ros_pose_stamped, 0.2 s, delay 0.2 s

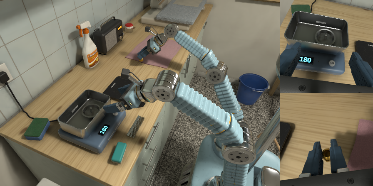R 666 -217 984, 69 27 -68, 37 -93 0, 18. L 558 246 1082, 82 -1 -57, -1 -100 0, 94. Camera 263 677 1576, 31 -68 -67, -91 -41 -1
right_pose: {position: {x: 0.6655, y: -0.2171, z: 0.9835}, orientation: {x: -0.899, y: -0.172, z: -0.396, w: 0.074}}
right_gripper: {position: 0.0184}
left_pose: {position: {x: 0.5583, y: 0.2462, z: 1.0822}, orientation: {x: 0.886, y: -0.004, z: 0.463, w: 0.003}}
left_gripper: {position: 0.0940}

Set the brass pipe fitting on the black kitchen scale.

right_pose: {position: {x: 0.6618, y: -0.1573, z: 0.9859}, orientation: {x: -0.884, y: -0.215, z: -0.403, w: 0.097}}
right_gripper: {position: 0.0000}
left_pose: {position: {x: 0.5581, y: 0.2462, z: 1.0823}, orientation: {x: 0.886, y: -0.004, z: 0.463, w: 0.003}}
